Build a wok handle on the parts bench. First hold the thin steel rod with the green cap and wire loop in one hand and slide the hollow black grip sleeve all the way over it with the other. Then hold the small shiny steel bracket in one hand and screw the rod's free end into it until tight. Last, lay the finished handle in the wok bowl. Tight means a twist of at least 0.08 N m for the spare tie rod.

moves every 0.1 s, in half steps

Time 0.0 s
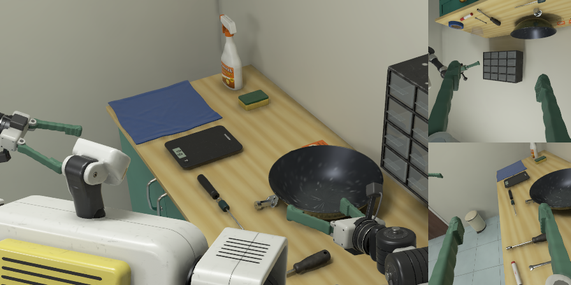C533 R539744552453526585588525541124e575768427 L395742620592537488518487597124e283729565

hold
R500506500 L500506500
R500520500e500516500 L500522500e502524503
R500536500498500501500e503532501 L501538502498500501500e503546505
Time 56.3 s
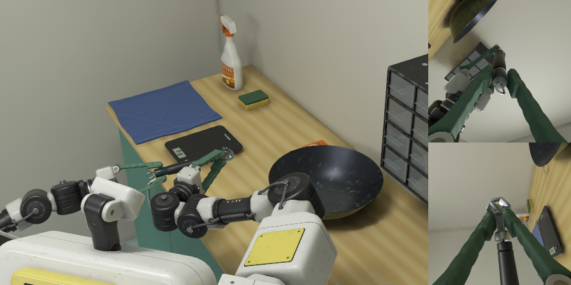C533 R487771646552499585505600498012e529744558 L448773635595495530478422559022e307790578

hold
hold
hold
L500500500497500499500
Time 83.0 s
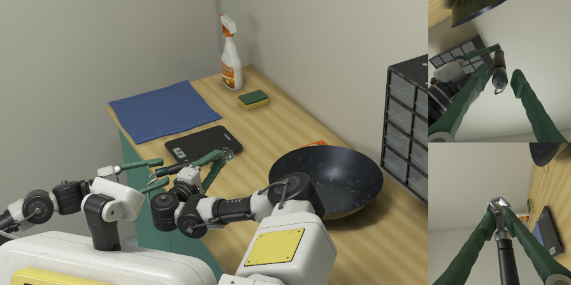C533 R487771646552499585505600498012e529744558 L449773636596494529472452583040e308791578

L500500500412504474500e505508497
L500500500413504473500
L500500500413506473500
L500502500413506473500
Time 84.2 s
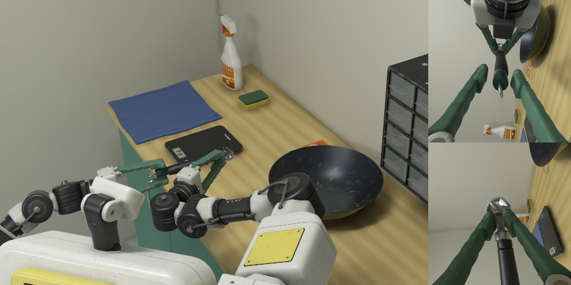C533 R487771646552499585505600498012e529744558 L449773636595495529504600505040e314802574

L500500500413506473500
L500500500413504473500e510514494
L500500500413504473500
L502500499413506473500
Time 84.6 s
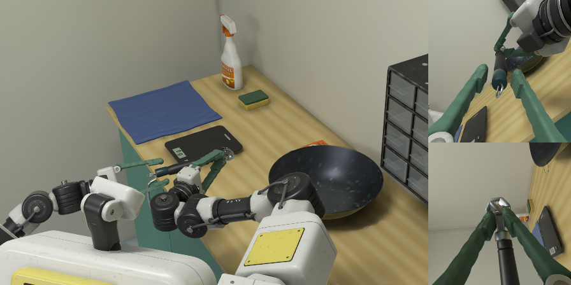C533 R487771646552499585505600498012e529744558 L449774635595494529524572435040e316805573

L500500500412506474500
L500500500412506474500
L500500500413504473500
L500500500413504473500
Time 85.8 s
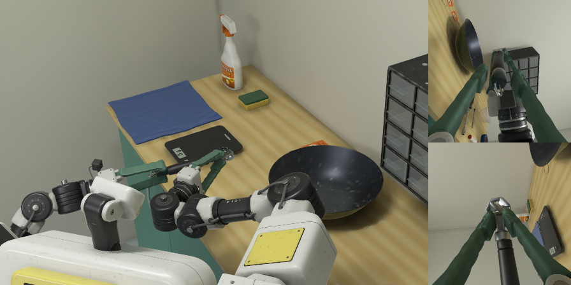C533 R487771646552499585505600498012e529744558 L449773636595495529505406466040e329817568

L502500499419506475500
L500500500448504485500
hold
hold
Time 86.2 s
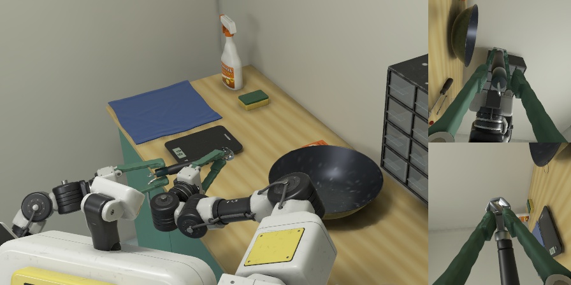C533 R487771646552499585505600498012e529744558 L449774636596494529493400505040e332819567

hold
L498500501
L497500502500502500460
hold
hold
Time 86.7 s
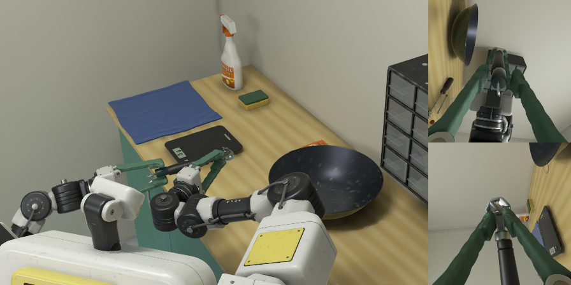C533 R487771646552499585505600498012e529744558 L449774636596494528493400505032e331818568

hold
hold
hold
L500500500505500501500
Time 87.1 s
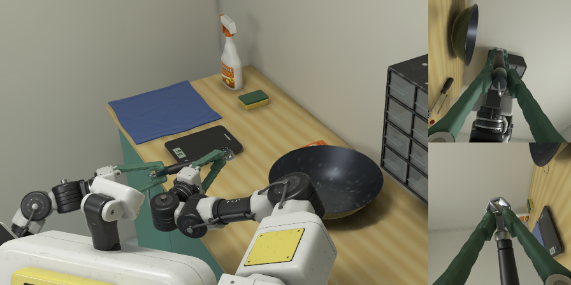C533 R487771646552499585505600498012e529744558 L449774636596494528493400504021e331818568

L500500500536498509500
L500500500565496519500
L500498500577494523500
L499500498580494524500e474482507
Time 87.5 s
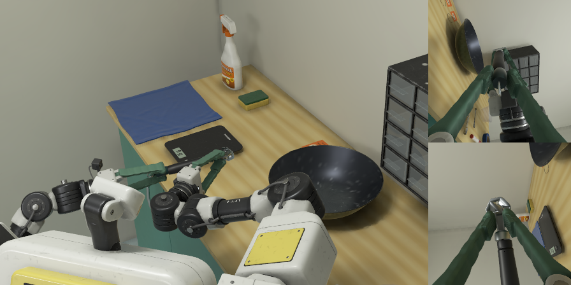C533 R487771646552499585505600498012e529744558 L449774636596494529508410457021e329816568

L500500500580496524500
L500500500580496524500
L500498500580494524500
L499500498581494525500
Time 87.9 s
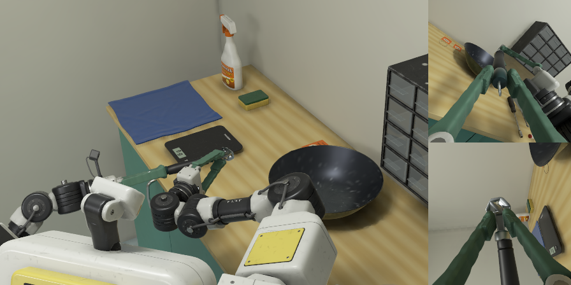C533 R487771646552499585505600498012e529744558 L449774636596494529523455414021e324813570

L500500500581496525500
L500500500580496524500
L500500500580496524500
L500500500580494524500
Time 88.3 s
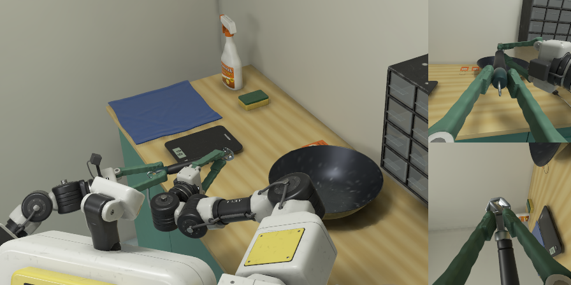C533 R487771646552499585505600498012e529744558 L449774636596494528529518406021e320809571

L499500498580494524500
L500500500580496524500
L500498500580496524500
L500500500580494524500
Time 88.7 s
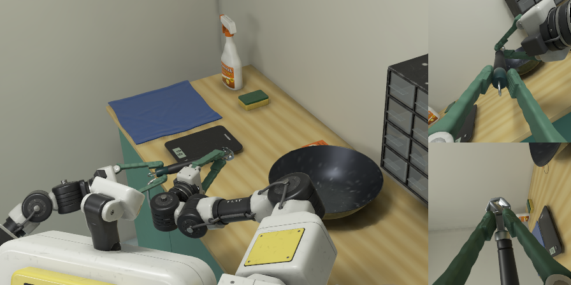C533 R487771646552499585505600498012e529744558 L449774636596494528523574437021e317806573

L500500500580494524500
L500500500580496524500
L500500500580496524500
L500500500577494523500
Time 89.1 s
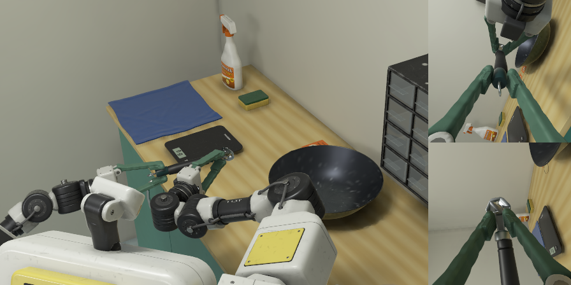C533 R487771646552499585505600498012e529744558 L449774636596494528508599493021e314802574

L500500500569496521500
L500500500557496517500
L499500498546498514500
L499500498540498511500
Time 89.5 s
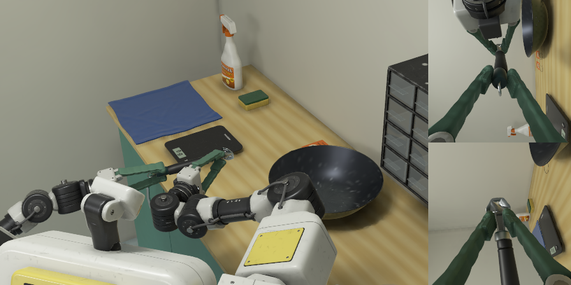C533 R486771646552499585505600499012e529744558 L449774636596494528497595530021e312800575

R500500500497500499500 L500500500534498510500
L500500500529498508500
L500498500518498506500
hold
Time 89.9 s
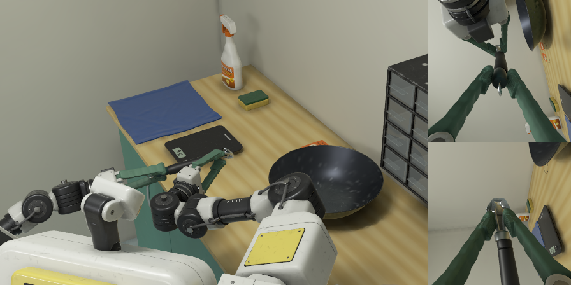C533 R487771646552499585505600498013e529744558 L449774636596495529490587548021e312799575

hold
R500500500 L500500500
R500500500500500500532
hold
hold
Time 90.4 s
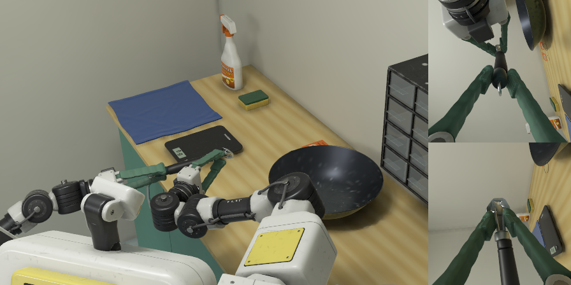C533 R486771646552499585505600499016e529744558 L449774636596495529490587549021e312799575

hold
hold
hold
hold
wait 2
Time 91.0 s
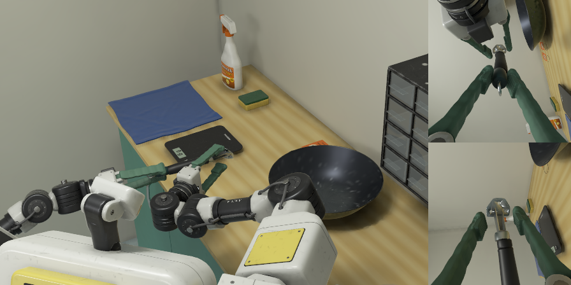C533 R486771646552499585505600498045e529744558 L449774636596495529490587549021e312799575

Re509508499
hold
Re510516496
R492500498
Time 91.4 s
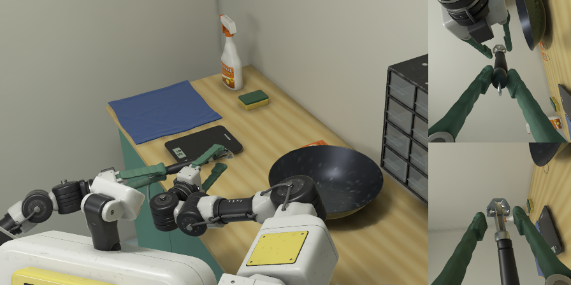C533 R486771646552499585505600498045e531746558 L449774636596495529490587549021e312799575

R471502492499500498500
R449504486498500497500
R436506483498500497500
R437506485498500497500
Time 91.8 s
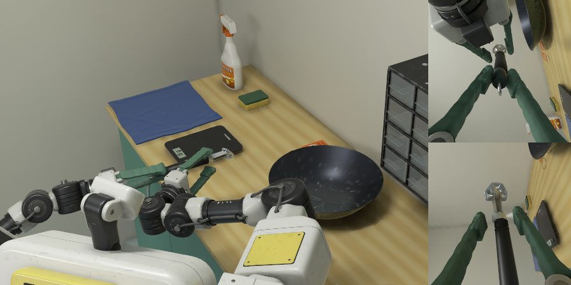C533 R479772644552499585506600497045e524749560 L449774636596495529490587549021e312799575

R448504487
R466502490
R485502495
hold
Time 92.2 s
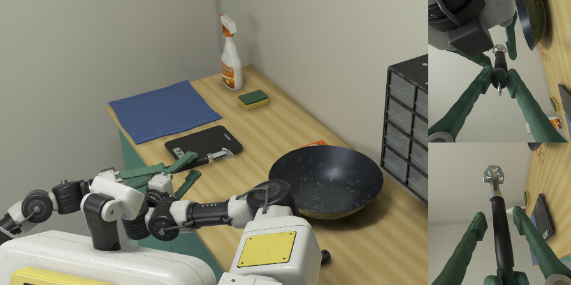C533 R469773641552499585507600496045e517750561 L449774636596495529490587549021e312799575

R501500502
R501500502499500498460
R500500500499500498460
R500500500500500500460
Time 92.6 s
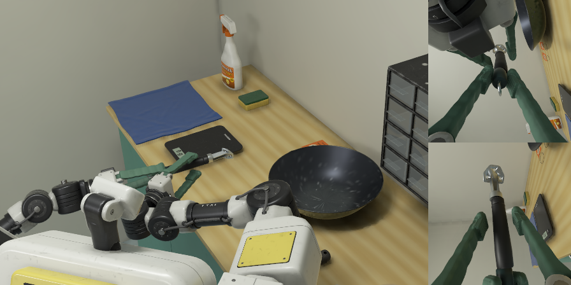C533 R469773642552499585508600496036e517750561 L449774636596495529490587549021e312799575

R500500500500500500464
hold
hold
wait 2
L500500500502502499524
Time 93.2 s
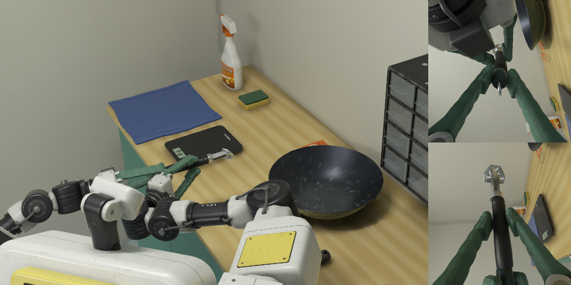C533 R469773642552499585508600496023e517750561 L449774636596495529490587549021e312799575

hold
R500500500
hold
hold
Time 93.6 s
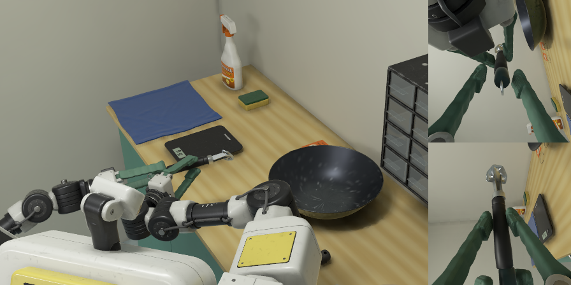C533 R469773642552499585508600496023e517750561 L449774636596494528491586549045e312799575

hold
L493500497
L477500493
L459502487
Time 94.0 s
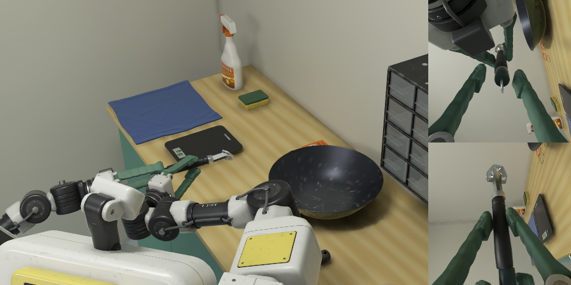C533 R469773642552499585508600496023e517750561 L447774635596494528491586549046e310798574

L443504483
R505500501497502499500 L440502483
R518504506488502500500 L448502485
R531508512479502501500 L465502489
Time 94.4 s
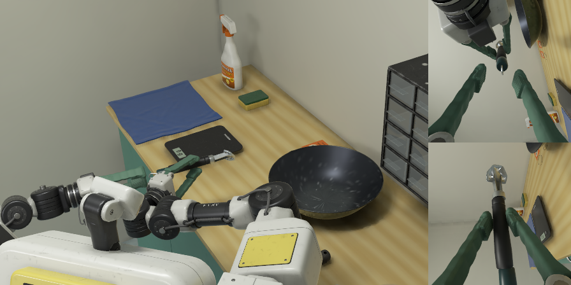C533 R470773642553503585508599492023e519752560 L434774631596494528491586549046e298793566

R543512516471502499500 L485502495
R551514518467504497500
R554514519467504497500 L500500500
R554512519467502497500
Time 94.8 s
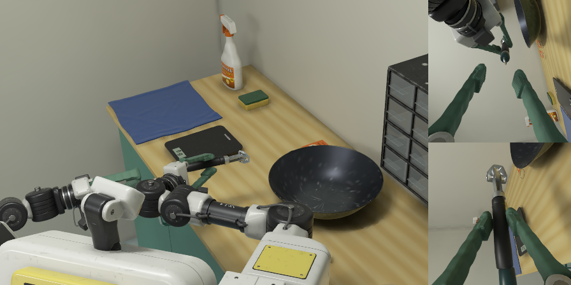C533 R481776646555523580509594467023e526764557 L432775631596494528491586549046e296792565

R557512517466502495500
R560514517466502495500 L500500500
R562514516466500495500
R563512515466500495500
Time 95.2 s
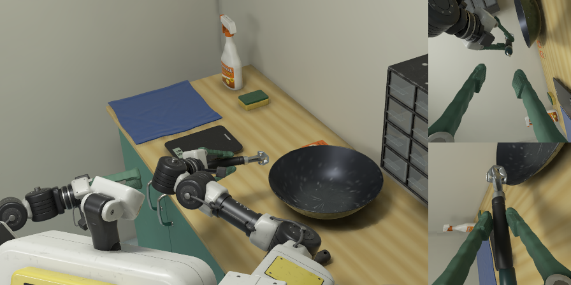C533 R494779650557542571512581443023e527775554 L432775631596494528491586549046e296792565

R565512514466500495500
R567512513467500492500 L500500500
R569512514467500492500
R572512514467498492500
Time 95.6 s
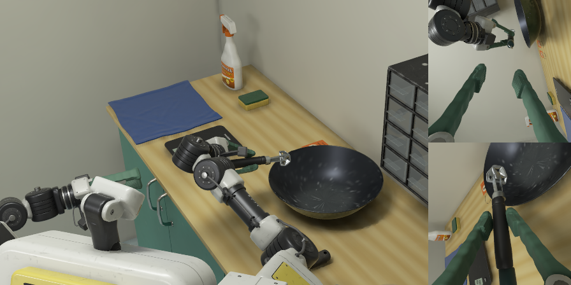C533 R510782654559556558515562423023e524779553 L432775631596494528491586549046e296792565

R576512512467496492500
R579510510467496492500
R583510510467496492500
R585510509468494489500
